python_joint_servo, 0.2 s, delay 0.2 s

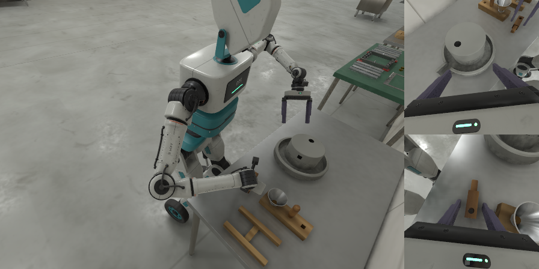R joints 25 51 -44 114 -103 70 -48, 369 -129 769, 0 55 -84, 100 1 0, 65. L joints 65 96 -77 124 -76 44 -31, 409 309 903, 40 -47 -79, -76 -64 0, 128. Torso joints 335. Base. Camera 435 -739 1599, -36 62 -69, 82 57 8
right.servo_j([0.431, 0.891, -0.762, 1.994, -1.796, 1.229, -0.842])
right.gripper.move(0.065)
left.servo_j([1.128, 1.681, -1.346, 2.159, -1.319, 0.767, -0.547])
left.gripper.move(0.128)
torso.move(0.335)
base.move(0.000, 0.000, 0.000)

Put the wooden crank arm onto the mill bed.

right.servo_j([0.432, 0.892, -0.761, 1.995, -1.794, 1.231, -0.842])
right.gripper.move(0.015)
